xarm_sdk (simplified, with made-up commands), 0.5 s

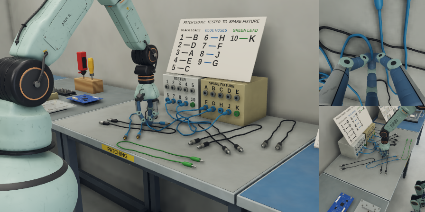R 456 66 27, 1 0 -100, -3 100 0, 0, tips 0 -7 147, 5 3 148, -4 2 147. Base. Camera -370 -846 415, 67 69 -26, 71 -70 -4
arm.set_servo_cartesian([456.1, 66.3, 26.9, 180.0, 0.3, -178.4])
arm.set_gripper_position(0)
arm.move_thumb(0.0, -7.4, 146.9)
arm.move_index(4.6, 3.1, 147.8)
arm.move_middle(-4.2, 2.2, 146.8)
base.move(0.0, 0.0, 0.0)

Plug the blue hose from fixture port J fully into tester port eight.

arm.set_servo_cartesian([455.3, 65.9, 22.2, 180.0, 0.3, -178.4])
arm.set_gripper_position(150)
arm.move_thumb(0.0, 4.6, 136.9)
arm.move_index(-13.4, -7.9, 130.8)
arm.move_middle(12.8, -7.8, 130.8)
base.move(0.1, 0.0, 0.0)
